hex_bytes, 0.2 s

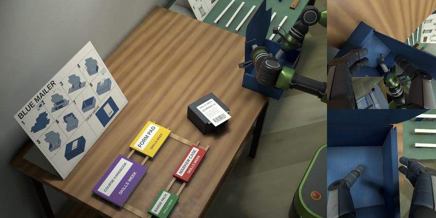R 480 1416 1513, -30 90 32, 45 -16 88, 79, tips 0 -48 146, 12 48 146, -12 47 147. L 366 1316 1350, 9 79 60, -24 -57 79, 58, tips 0 38 145, 12 -37 146, -12 -37 147. Base. Camera 1444, 0 76 65, 100 0 0

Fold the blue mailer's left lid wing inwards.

80280280580080080041880080080080080080080080080081681E81C7F880780F838800812804800800800800800800800800800
